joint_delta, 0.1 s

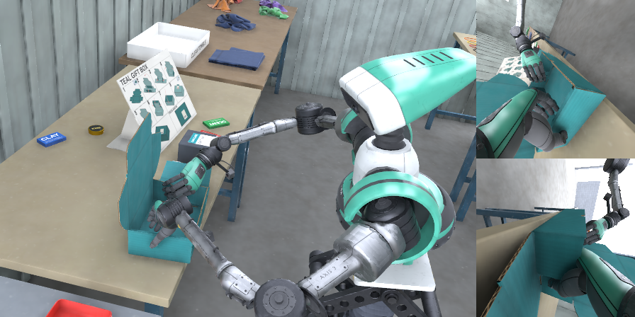R joints 70 54 -76 95 107 -26 -106, 613 -118 835, 77 18 -61, -23 97 0, 0, tips 16 39 125, 22 52 126, 5 51 123, -12 48 120, -26 49 109. L joints 67 46 -60 95 86 -54 -64, 581 104 856, 45 -3 -89, 5 100 -1, 40, tips 17 -18 124, 21 -74 125, 4 -74 124, -12 -71 122, -27 -73 110. Torso joints 204. Base. Camera 306 1053 1683, 9 -86 -50, -98 -17 12

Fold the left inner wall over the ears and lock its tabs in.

R485499510499515506471500t504535482i497479490m500495497r500497499l500500500 L513502472524417505508490t498493500i500504500m500502501r500502500l500502500 B500500500
